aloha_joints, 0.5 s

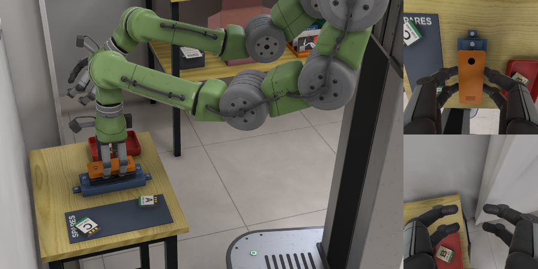R joints 3 -21 55 71 23 -70 104, 625 -210 785, 70 2 -71, 4 -100 0, 40, tips 18 -28 131, 18 28 130, -18 28 130, -18 -28 130. L joints -25 8 41 50 138 118 -93, 529 -1 706, 5 1 -100, 21 -98 0, 39, tips 18 28 146, 18 -27 146, -18 -27 146, -18 28 146. Torso joints 615. Base. Camera 428 1108 1552, -8 -82 -57, -100 9 1
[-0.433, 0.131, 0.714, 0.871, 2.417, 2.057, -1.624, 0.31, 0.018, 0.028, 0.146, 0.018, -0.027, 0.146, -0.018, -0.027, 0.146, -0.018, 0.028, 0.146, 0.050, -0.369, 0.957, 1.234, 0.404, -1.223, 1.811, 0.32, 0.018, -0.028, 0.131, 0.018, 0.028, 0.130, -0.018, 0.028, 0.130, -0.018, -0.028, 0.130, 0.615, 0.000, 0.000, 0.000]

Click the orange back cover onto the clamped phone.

[-0.432, 0.142, 0.677, 0.864, 2.445, 2.007, -1.596, 0.19, 0.018, -0.003, 0.133, 0.018, 0.018, 0.123, -0.018, 0.018, 0.122, -0.018, -0.018, 0.121, 0.049, -0.367, 0.956, 1.232, 0.404, -1.222, 1.811, 0.32, 0.018, -0.028, 0.131, 0.018, 0.028, 0.130, -0.018, 0.029, 0.130, -0.018, -0.029, 0.130, 0.614, 0.000, 0.000, 0.000]
